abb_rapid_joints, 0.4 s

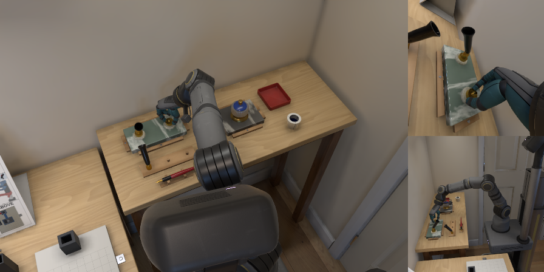R joints -28 23 -43 93 54 57 -78, 540 33 40, -1 -1 -100, 74 68 -1, 9, tips 12 24 104, 13 55 105, 6 37 58. Torso joints 349. Base. Camera -182 220 941, 55 -23 -80, -41 -91 -2
MoveAbsJ [-28.5,22.7,-43.3,93.3,54.4,57.1,-78.2], vmax, fine, tool0;
g_MoveTo 9.0;
Set_thumb [11.6,24.5,104.2];
Set_index [12.7,55.3,105.1];
Set_middle [5.7,36.7,57.6];
Set_torso [349.4];
Set_base [0.0,0.0,0.0];

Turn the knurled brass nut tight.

MoveAbsJ [-69.7,29.0,-77.0,103.4,29.3,35.3,0.6], vmax, fine, tool0;
g_MoveTo 0.0;
Set_thumb [13.4,35.1,101.4];
Set_index [14.1,44.7,102.2];
Set_middle [5.7,36.7,54.3];
Set_base [0.1,0.0,0.0];
